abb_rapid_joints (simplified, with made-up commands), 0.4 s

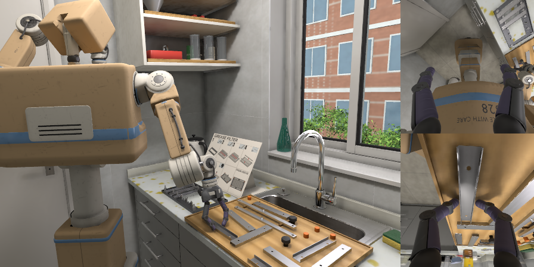R joints -36 16 6 115 60 -98 -2, 50 -463 34, -25 -16 -95, 56 -83 0, 32, tips 0 -25 146, 0 24 146. L joints 148 -6 -103 88 -70 58 -81, 284 14 504, 0 0 -100, 0 -100 0, 126, tips 0 75 146, 0 -74 147. Torso joints 659. Base. Camera -894 -419 552, 99 1 -17, 0 -100 -4
T_ROB_R: MoveAbsJ [-36.4,15.8,6.0,115.5,59.9,-98.5,-2.3], v10, fine, tool0;
T_ROB_R: g_MoveTo 31.7;
T_ROB_R: Set_thumb [0.0,-24.6,146.3];
T_ROB_R: Set_index [0.0,23.8,146.5];
T_ROB_L: MoveAbsJ [147.6,-6.4,-102.9,88.4,-69.6,57.6,-81.1], v10, fine, tool0;
T_ROB_L: g_MoveTo 126.1;
T_ROB_L: Set_thumb [0.0,74.6,146.0];
T_ROB_L: Set_index [0.0,-74.0,146.6];
Set_torso [659.2];
Set_base [0.0,0.0,0.0];

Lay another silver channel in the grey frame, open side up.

T_ROB_R: MoveAbsJ [-36.1,14.8,6.6,114.8,60.0,-97.6,-3.3], v10, fine, tool0;
T_ROB_R: g_MoveTo 29.8;
T_ROB_R: Set_thumb [0.0,-21.7,146.3];
T_ROB_R: Set_index [0.0,21.3,146.4];
T_ROB_L: MoveAbsJ [147.6,-6.5,-102.9,88.3,-69.6,57.6,-81.0], v10, fine, tool0;
